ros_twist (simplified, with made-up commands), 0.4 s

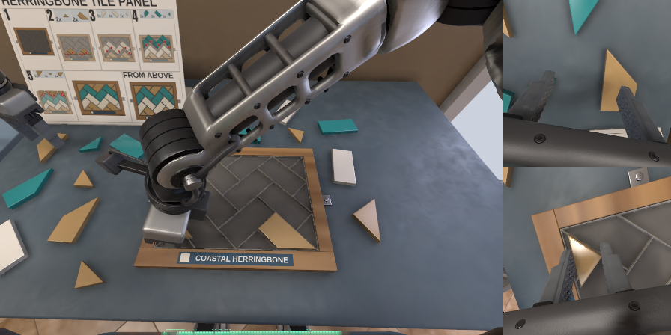R 257 136 54, 2 31 -95, 100 -5 0, 30. L 463 481 58, -1 -1 -100, 32 95 -1, 72. Base. Head 0 53. Camera 114 1 405, 61 0 -80, 0 -100 0

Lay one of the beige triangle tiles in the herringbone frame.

right_twist: {linear: {x: -0.014, y: 0.014, z: -0.006}, angular: {x: 0.00, y: 0.00, z: 0.04}}
right_gripper: {position: 0.000}
left_twist: {linear: {x: 0.037, y: 0.097, z: -0.023}, angular: {x: -0.01, y: 0.00, z: 0.38}}
left_gripper: {position: 0.072}
cmd_vel: {linear: {x: 0.000, y: 0.000}, angular: {z: 0.000}}
head: {pan: 0.00, tilt: 0.00}
